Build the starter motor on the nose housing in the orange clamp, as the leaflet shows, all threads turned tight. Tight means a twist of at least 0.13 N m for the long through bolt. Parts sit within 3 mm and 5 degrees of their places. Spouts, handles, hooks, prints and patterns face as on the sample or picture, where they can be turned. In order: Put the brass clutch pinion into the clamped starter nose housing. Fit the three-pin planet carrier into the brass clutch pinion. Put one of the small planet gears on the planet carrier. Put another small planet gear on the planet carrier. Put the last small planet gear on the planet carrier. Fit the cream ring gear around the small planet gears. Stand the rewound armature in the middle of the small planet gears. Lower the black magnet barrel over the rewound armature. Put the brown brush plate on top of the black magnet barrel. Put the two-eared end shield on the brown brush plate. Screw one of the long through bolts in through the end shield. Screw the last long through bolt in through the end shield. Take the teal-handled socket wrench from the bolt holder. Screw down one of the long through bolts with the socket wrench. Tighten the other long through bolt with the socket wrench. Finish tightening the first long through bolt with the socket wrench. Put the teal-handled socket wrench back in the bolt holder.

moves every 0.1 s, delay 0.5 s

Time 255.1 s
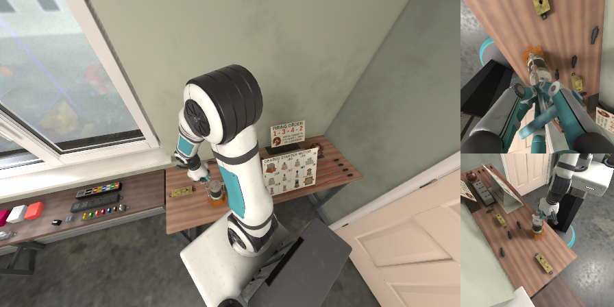C550 R468681352516598509590481539003t500493646i509493647m508509648r500509648l495502647e500538301

R501499500500503500500
hold
hold
R502500500501495500500
R503501500501488501500
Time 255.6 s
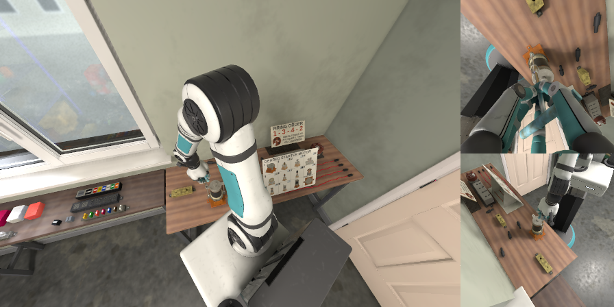C550 R468681352517598508593481531003t500493645i509493647m509509648r501509648l495502647e499538302

R503501499500490501500
R502500500500495500500
hold
hold
R501499500500514500500
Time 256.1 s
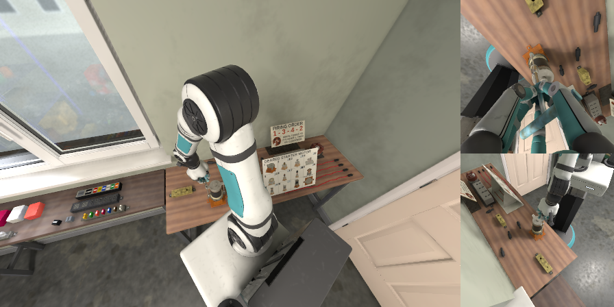C550 R468681352517598509592481535003t500493645i509493647m509509648r501509648l495501647e500538301

R500499501500528500500
R500499501500533500500
R500499501500533500500i478520480m474474472r514468473l529503477
R502499500500491500500
Rt500519487i478520481m472475472r513467473l529505477
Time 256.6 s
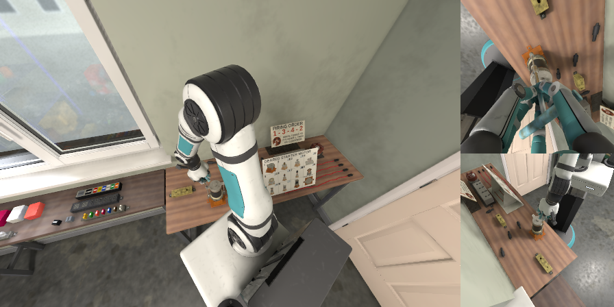C550 R468681352516598510590481539003t500493646i509493647m509509648r500509648l495502647e499538302

hold
hold
hold
R501499500500508500500
R501499500500516500500i478519481r516467472
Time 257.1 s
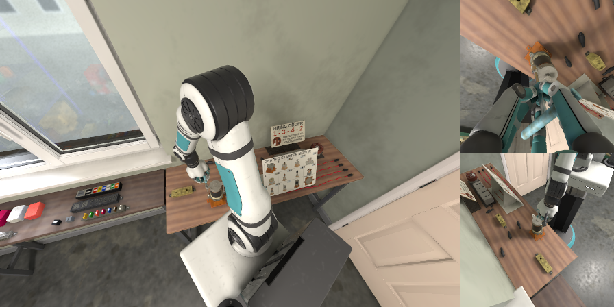C550 R468681352519598506596481521003t500493645i509493647m509509648r500509648l495501647e499539303

R501499501500519500500r516469474l530504477
R501499501500519500500
R501499501500519500500i479520481m473474471r516467471
R502499500500498500500i479521481r514467473
hold
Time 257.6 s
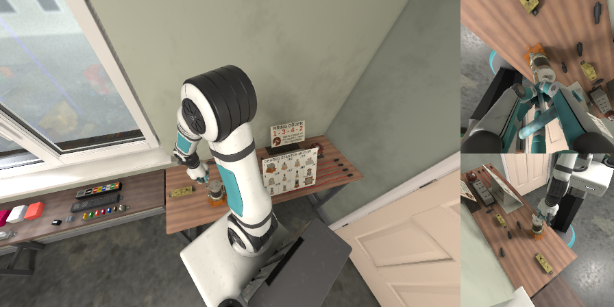C550 R468681352518598505597481514003t500493646i509494647m508509648r500509648l495502647e498539304

Rt501518487r514466471l530505476
Rr514468473l530504476
hold
R502499500500500500500t500514490i482514486m478479479r513476481l523503483
R502499500500497501500t500505497i494505496m492492494r504491495l508502495
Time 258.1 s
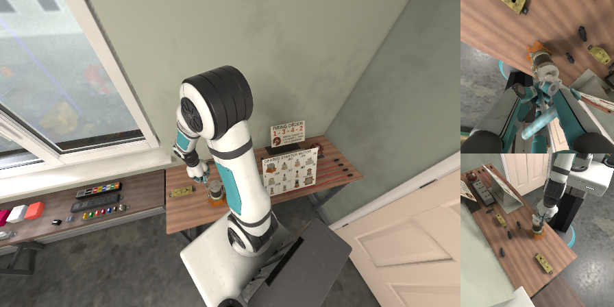C550 R468681352519598502598481502004t500494646i509493647m510509649r501510648l495501647e498539304

R503500501499494503500t500499500i501500500m500501500r499500499l499500499
R503500502499491504500r499501499
R503500502499490504500t500499500m500500499l499500499
R502500501499490503500t500499500i500500499m500500499r499500499l499500499
R502500501499490503500t500498500i502500499m501501499r498501499l498499499
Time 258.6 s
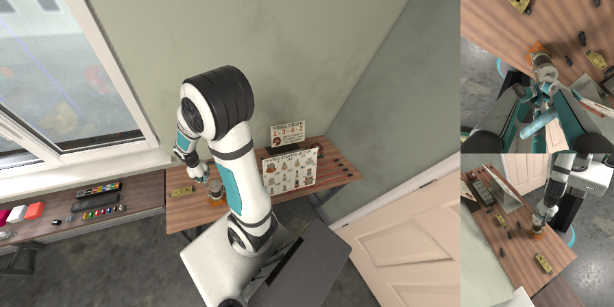C550 R468681352519598502598481502004t500493645i509493647m509509649r500509648l495502647e498539304

R502500500499491503500t500494500i507500499m503504499r493504499l493496499
R502500500500492503500t500493500i507501500m501503499r493503499l493495500
R502499500500495502500i504502500l494495500
R502499500m499501499r495500500
Ri499501500m498500499r497499500
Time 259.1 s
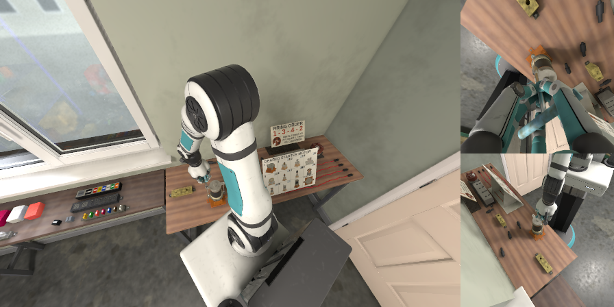C550 R468682353512599502597487519010t500490646i511492647m511511649r499513648l492501647e500538304

Ri499501500l499499500
Rt500501500i499501500m498498499r500498500l501500500
Rt500504500i496502500m496496500r503496500l504501500
Ri495502500r503496500
Rt500504500m497496500r503495500l504501500
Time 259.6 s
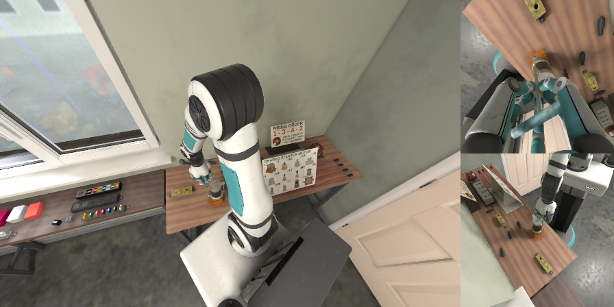C550 R468682353509600503595491529019t500483646i517494647m512514647r491515647l485496646e501538303

Rt500504500i495502499m497495499r503495499l505501500
Rt500504500i495502499m497495499r503495499l505501500
Rt500505500i495502500m496495500r504495500l505501500
Rt500502500i495502500m499499500r501499500l501500500
Rt500504498i495502497m496494496r504495496l506502496
Rt500512492i484505488m489485487r511485487l518506488
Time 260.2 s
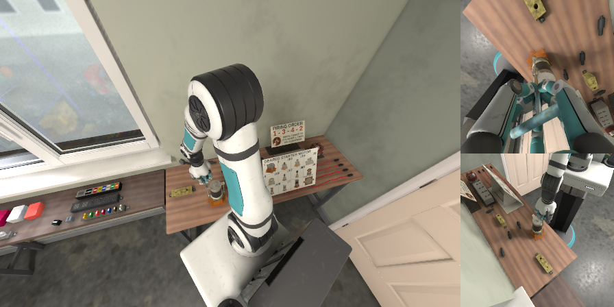C550 R468682353509600503595491528010t500487646i513496647m507510647r493510647l488496647e501538303

Rt500519487i476508480m484477479r517477479l527509480
Rt500515490i480506485m486482484r513481484l522507484
Ri481506486m487482485r513482485l521507485
hold
hold
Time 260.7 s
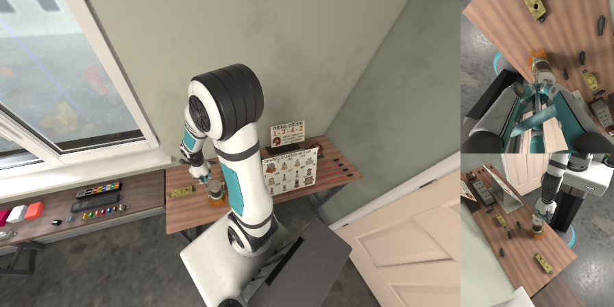C550 R468682353509600503595491528005t500490647i510497647m506508648r494508647l490497647e501538303

R500499500500496499500
R500498499500492498500
R500494499500493499500
R501491500
R502492500
hold
Rt500516489i478507484m485480482r514479483l523508483
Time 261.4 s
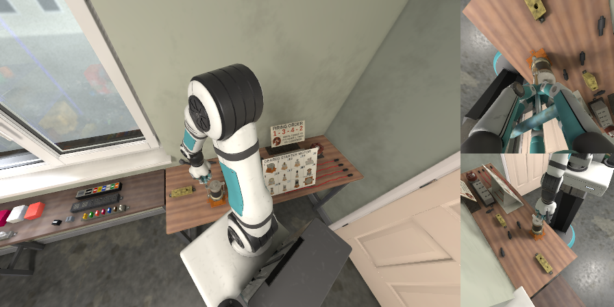C550 R468682353510599503594490532003t500491646i509497646m506507647r495508647l491497647e500538303

Rt500518487i476508481m484478479r515477479l526508480
R501498500500498500500t500520486i474508479m482476477r517475477l528509478
R501495500498484500500
R502492500496469500500l528510477
R504490501495460501500
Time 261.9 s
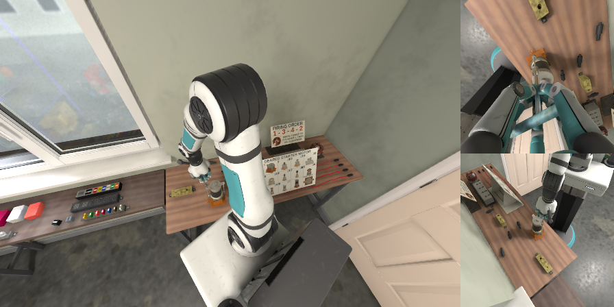C550 R468679353510599503593489536003t500491646i509497646m505507647r495508647l491497647e502537301

R506490501495456501500
R508492501495454501500
R509493502495454501500
R511495503495454501500
R513497503495454502500
R514498504496455502500
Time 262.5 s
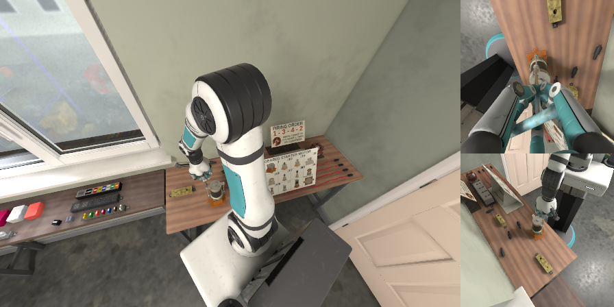C550 R468676353508600502566493575002t500491646i509497646m505507647r495507646l491497646e505536299

R515498504497455502500
R516499504497455502500
R517499504497455503500
R518499505497456503500
R518499505498456503500
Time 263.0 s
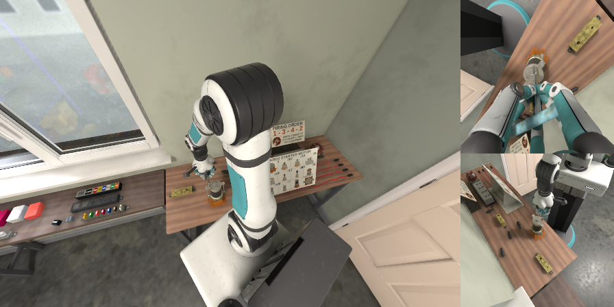C550 R473674355505600499488502599002t500491646i509497646m505507647r495507646l491497646e508536298

R517500504498456503500
R516500504498456503500
R515500504499456503500
R514500503499455504500
R512501502499454504500
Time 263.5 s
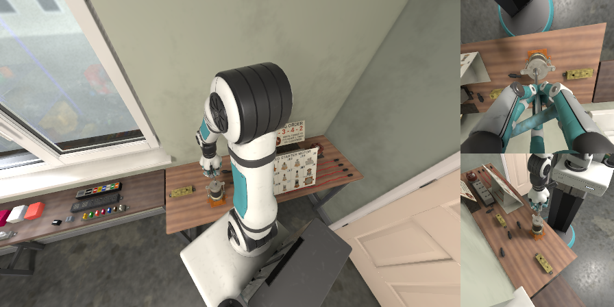C550 R482674357502600496419504559002t500491646i509497646m505507647r495507646l491497646e510535298

R511502502499453505500
R509504502499453505500
R507505502500455505500
R504505501500457505500
R503505501501460505500
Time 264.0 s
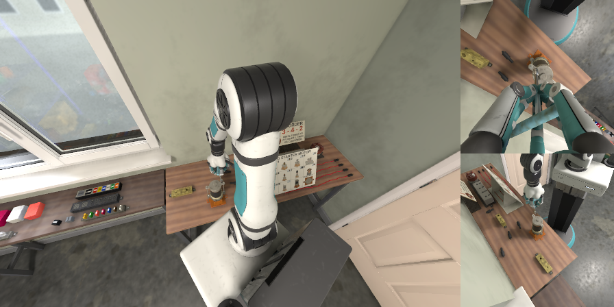C550 R489674359499600493402498481002t500491646i509497646m505507647r495507646l491497646e512536300

R502503500501473504500
R501501499500489502500
hold
hold
hold
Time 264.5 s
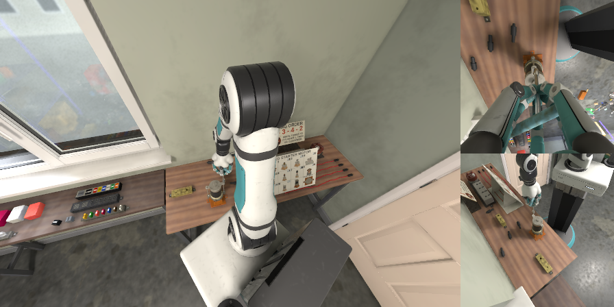C550 R492677360496599490448490415002t500491646i509497646m505507647r495507646l491497646e512537303

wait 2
R501500500500499500500
R500502500501499500500
R500503500501499500500
R500503500501499500500
R500503500501499500500
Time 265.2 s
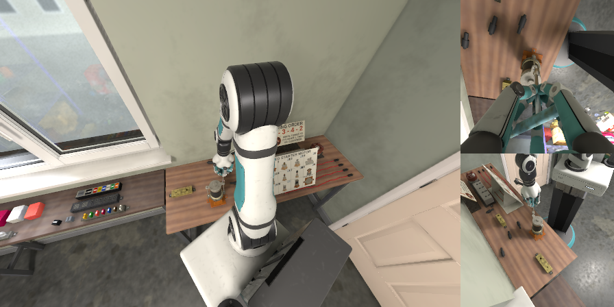C550 R492678360495599490463489408002t500491646i509497646m505507647r495507646l491497646e512537304

R501504499
R501505499
R501505500
hold
hold
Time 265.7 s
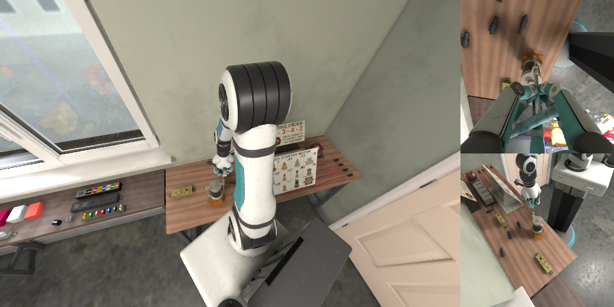C550 R492679360496600491464490407002t500491646i509497646m505507647r495507646l491497646e512537305

R501499499
hold
hold
R501499500500506500500
R501499500500514500500
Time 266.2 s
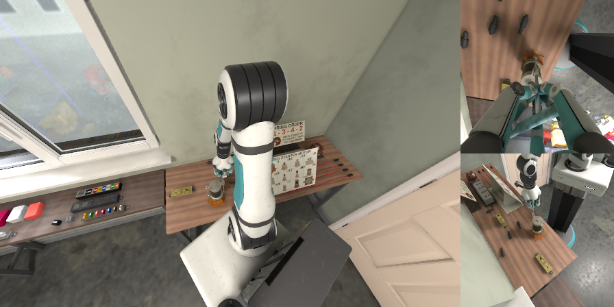C550 R492682360496600491464490407002t500491646i509497646m505507647r495507646l491497646e511538307

R501499499500518501500
R501499499500519501500
R501499499500520500500
R501499500500520500500
R501499500501520500500
R501499500501519499500t499519487m482475476r516474476l528507478
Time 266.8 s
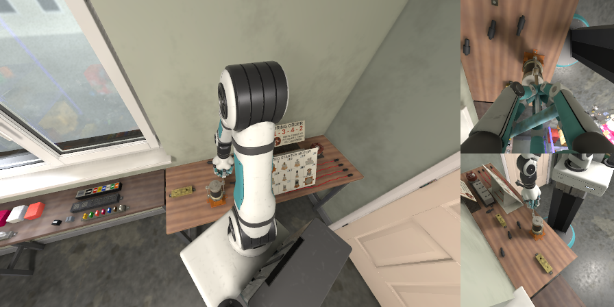C550 R492682360494599492450490414002t500491646i509497646m505507647r495507646l491497646e512537306

R501499500501516499500
R501499500501511500500
R502499500501508500500
R502499500501507499500
R501499500501507499500
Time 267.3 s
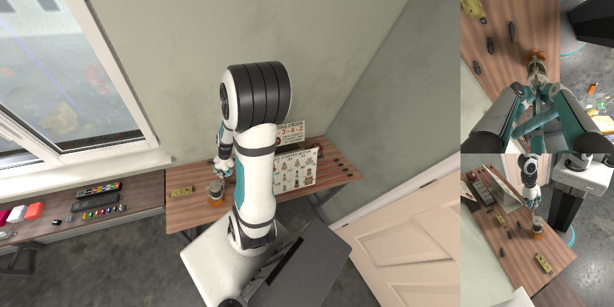C550 R492682360491599494423490437002t500491646i508496646m506507647r495508646l492498646e512537305

R501499500501508499500t499519487i475510480r515474477
R501499500501512499500
R501499500501517499500
R501499500501520499500
R502499500501520499500
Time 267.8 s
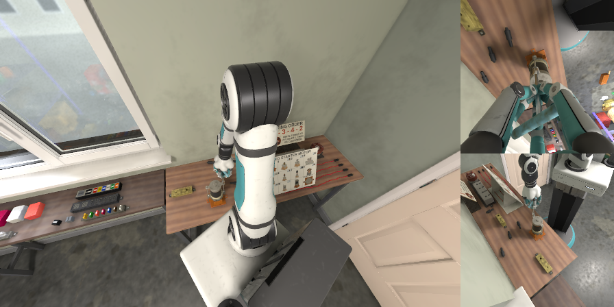C550 R492682360490599496415489448002t500491646i508496646m506507647r495508646l492498646e513537305

R502499500501516499500
R501499500501512499500
R501499500501509499500i475511480r515474476l528507478
R501499500501508499500
R502499500500508499500
